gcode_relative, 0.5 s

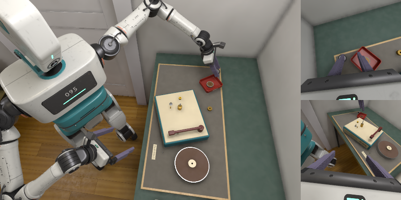R 328 35 167, -4 71 -71, 100 6 0, 128. L 367 727 79, 43 26 -86, 52 -85 0, 52. Base. Camera 642 -14 963, -40 31 -86, 68 73 -6

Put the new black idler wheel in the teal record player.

T2 G91 G1 X-12.7 Y35.5 Z-12.0 A0.5 B-0.6 C19.8 S52.5
